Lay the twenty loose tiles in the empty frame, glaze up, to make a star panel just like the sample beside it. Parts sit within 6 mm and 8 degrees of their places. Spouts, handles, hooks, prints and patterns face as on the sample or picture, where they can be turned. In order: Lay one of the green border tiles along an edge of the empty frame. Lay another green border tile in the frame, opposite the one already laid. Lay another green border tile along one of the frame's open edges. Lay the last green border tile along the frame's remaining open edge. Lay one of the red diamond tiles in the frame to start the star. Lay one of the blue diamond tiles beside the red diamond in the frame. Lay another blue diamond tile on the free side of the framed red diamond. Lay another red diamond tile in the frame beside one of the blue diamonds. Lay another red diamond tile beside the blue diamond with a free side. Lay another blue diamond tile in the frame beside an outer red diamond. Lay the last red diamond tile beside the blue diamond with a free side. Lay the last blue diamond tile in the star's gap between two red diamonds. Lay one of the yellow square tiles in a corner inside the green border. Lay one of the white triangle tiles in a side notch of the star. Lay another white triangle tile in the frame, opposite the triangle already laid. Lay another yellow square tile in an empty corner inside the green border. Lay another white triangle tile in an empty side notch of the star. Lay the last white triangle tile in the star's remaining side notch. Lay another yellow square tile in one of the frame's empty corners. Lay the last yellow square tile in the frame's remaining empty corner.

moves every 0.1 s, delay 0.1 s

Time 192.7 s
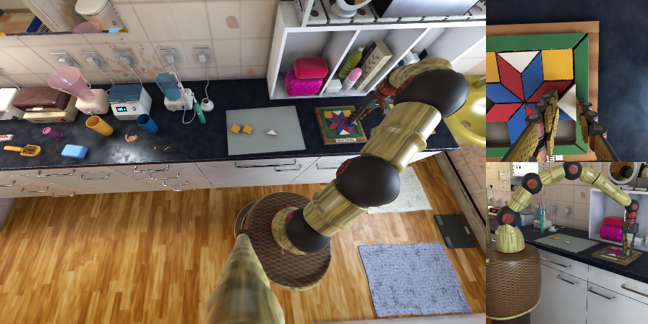C569 R656693388500600501600500508026e601571314

hold
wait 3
R498498499
R497498499
hold
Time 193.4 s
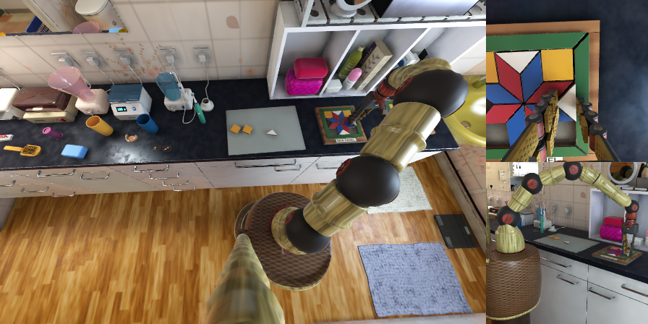C569 R656693388500600501600500508026e601571314

hold
hold
R499498499500500500510
R498498499500500500504
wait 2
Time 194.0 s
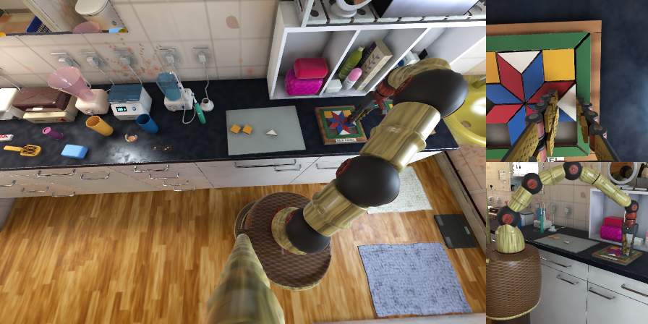C569 R655693388500600501600500508026e601571314

hold
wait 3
R499495499
R498491499500500500512
R492488498500497500500
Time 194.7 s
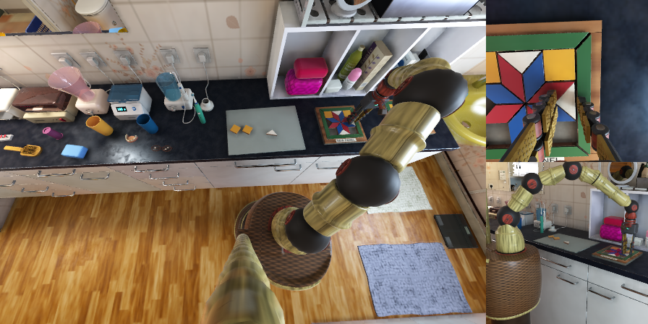C569 R655693388500600501600500508030e601571314

R482488496500494500500
R468489494500490500500
R456491493500486500500
R446493492500483500500
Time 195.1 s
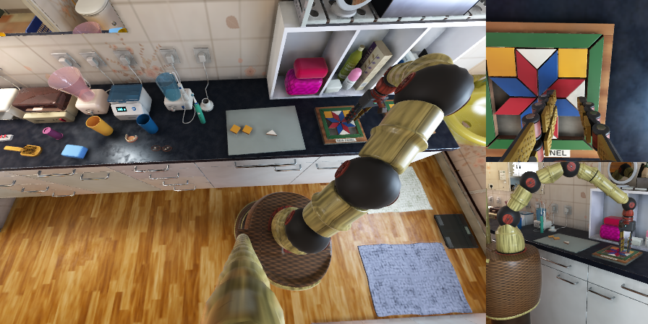C569 R649689387500600501599500515034e596566312

R442496491500482500500
R441497491500481501500
R441498491500481501500
R442498492500481501500
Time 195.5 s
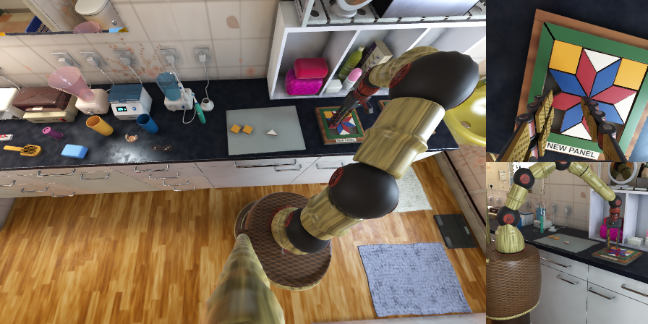C569 R628688384500600501592499539042e585558308

R441499491500481501500
R441498491500481501500
R440499491500481500500
R441498491500480500500
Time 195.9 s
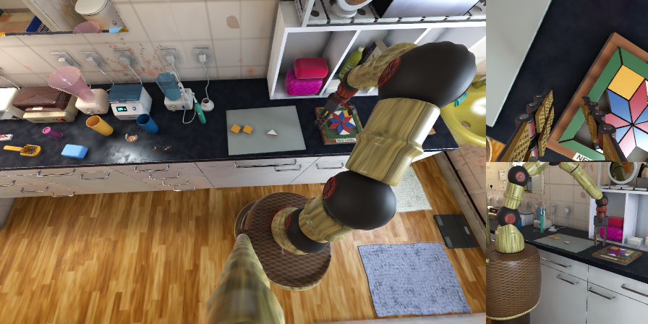C569 R605688381500600501579499562042e574552304

R441498491499480501500
R442499491499481501500
R442500491500481501500
R442502491500481501500
